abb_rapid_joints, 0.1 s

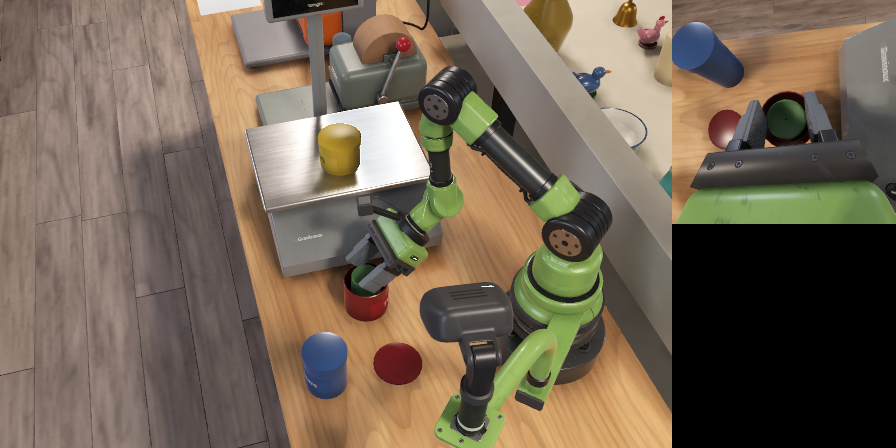R joints 6 54 136 110 65 -27, 297 83 92, 48 60 -64, 78 -62 0, 48. Camera -105 795 1093, 36 -57 -73, -86 -51 -3
MoveAbsJ [6.3,53.8,135.5,110.3,65.0,-27.3], vmax, fine, tool0;
g_MoveTo 48.4;

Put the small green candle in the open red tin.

MoveAbsJ [6.2,53.8,135.4,110.4,64.9,-27.2], vmax, fine, tool0;
g_MoveTo 38.4;
